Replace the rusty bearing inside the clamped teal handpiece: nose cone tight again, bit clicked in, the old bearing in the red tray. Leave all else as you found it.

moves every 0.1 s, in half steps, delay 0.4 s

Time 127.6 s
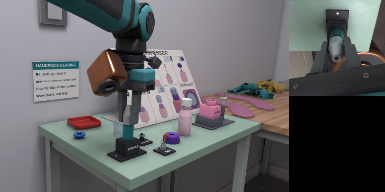C511 R492545395499600500586501449025

R498492499501516498500
R498494499500554500500
R501500498500596500500
R501502498500628500500
R501502498500642500500
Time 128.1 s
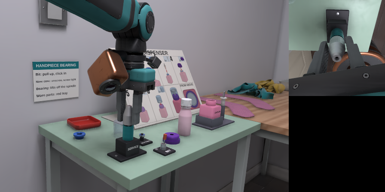C511 R492545395500600500585500448035

R499500497500646500500
R499500497500648500500
R499498497500648500500
R498498499502648501500
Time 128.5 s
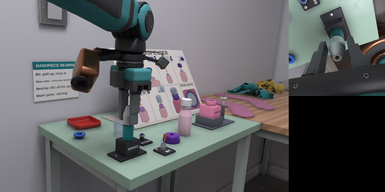C511 R492545395500600500531500405035

R500498500502648501500
R501498498502648501500
R499498497500648500500
R499498497501648498500
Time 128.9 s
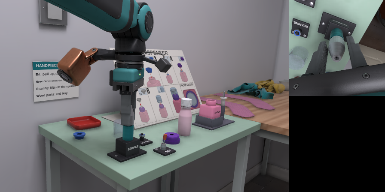C511 R492545395500600499451500413035

R498498499501648498500
R498498499501648498500
R499496497500648500500
R499496497500648500500
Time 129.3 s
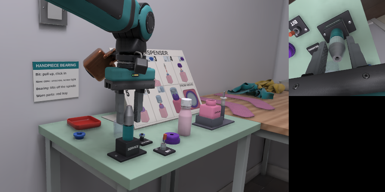C511 R492545395500600499403500478035

R499496497501648498500
R498498499501648498500
R498498499501648498500
R500498500500642500500
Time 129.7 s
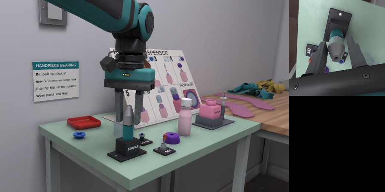C511 R492545395499600500418500557035

R501498498500618500500
R501498498500588500465
R499498497498554499500
R499498497498522499500
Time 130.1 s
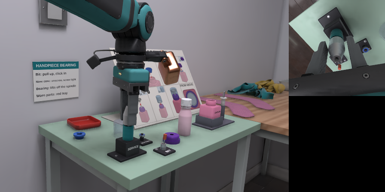C511 R492545395500600500485500599035

R498498499498478499500
R498498499500434500500
R498498499500394500500
R498498499500370500500
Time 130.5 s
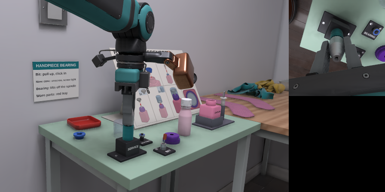C511 R492545395500600500515500599025

R498498499500358500500
R498498499500354500500
R498498499500352500500
R498498499500352500500
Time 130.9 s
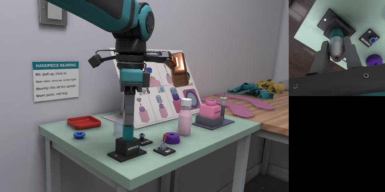C511 R492545395500600500470500595025

R499498497500352500500
R499498497502352501500
R499498497502352501500
R499498497500352500500
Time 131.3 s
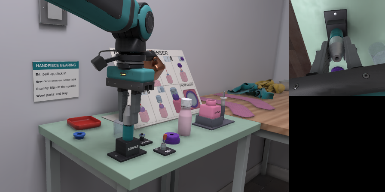C511 R492545395500600499409500542025

R498496499500352500500
R498496499499352502500
R498494499499352502500
R498494499499352502500
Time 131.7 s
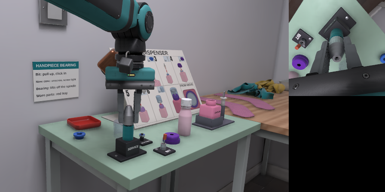C511 R492545395501600500412501452025

R498494499500352500500
R498496499500352500500
R498496499500352500500
R500496500498354499500
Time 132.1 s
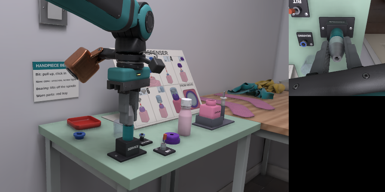C511 R492545395500600500476500403025

R500496500498364499500
R499496497499380497500
R499496497500418500500
hold
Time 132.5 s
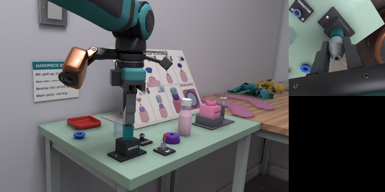C511 R492545395499600500546501411025

hold
hold
hold
hold
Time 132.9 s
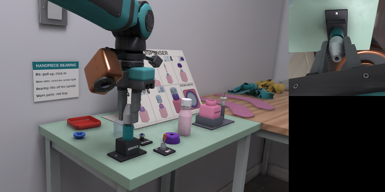C511 R492544395500600500586500449025

R498486499
R498470499
R498448499
R498432499
R490436506
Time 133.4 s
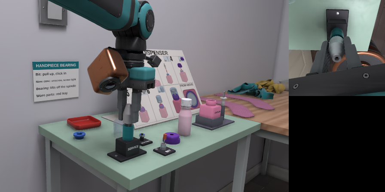C511 R492544395500600500586500449025

R478450515501502498500
R455486532500504500500
R436520547500506500500
R425554555500508500500
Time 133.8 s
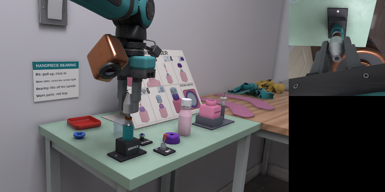C511 R492535395500600500586500449025

R425578555500508500500
R434592546502510501500
R446600537502508501500
R462596525502508501500
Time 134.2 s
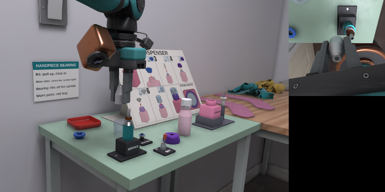C511 R483536402500600500584500446025

R475584516
R487562507500504500500
R495544502
R498522499
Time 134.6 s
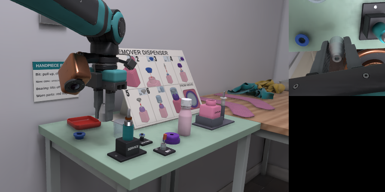C511 R473554409500600500581500442025

hold
hold
hold
R501508498
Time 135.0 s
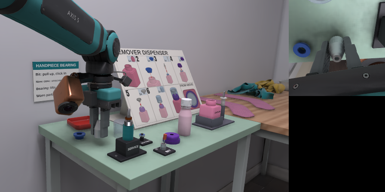C511 R472561410500600500581500441025

R501518498
R501524498
R501522498
hold
hold
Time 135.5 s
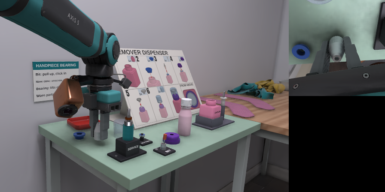C511 R472562410500600500581500441025

hold
R501500498500500500513
hold
hold
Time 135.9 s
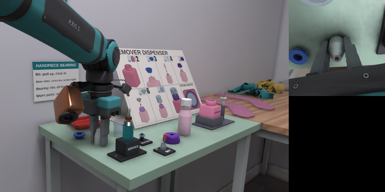C511 R472565410500600500581500441025

R499498497
R499496497
R499486497
R499472497
R499444497
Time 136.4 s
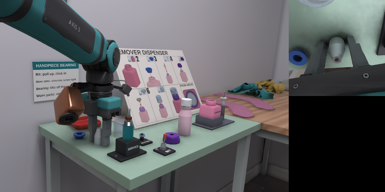C511 R472566410500600500581500441038

R502418496502502501500
R506394494502508501500
R514384487500516500500
R529384475500524500500
R548392462500528500490
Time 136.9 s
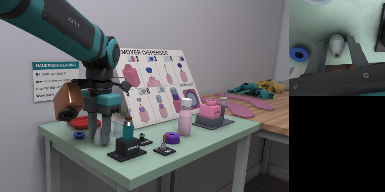C511 R472559410500600500581500441038

R567412448500522500500
R578436440500514500500
R578466440
R568488446500504500500
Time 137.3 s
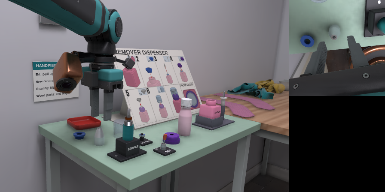C511 R476541407500600500574500432036

R549504461
R530510473
R517510486
hold
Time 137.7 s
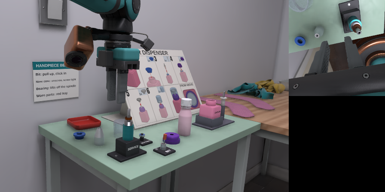C511 R487533399500600500569500428028

hold
hold
R498508499
R498520499
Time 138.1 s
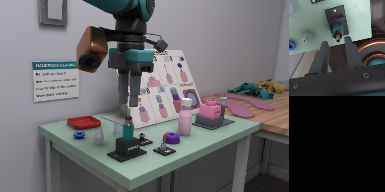C511 R492535395500600500569500427028

R498532499
R499538497
R499534497
R499526497
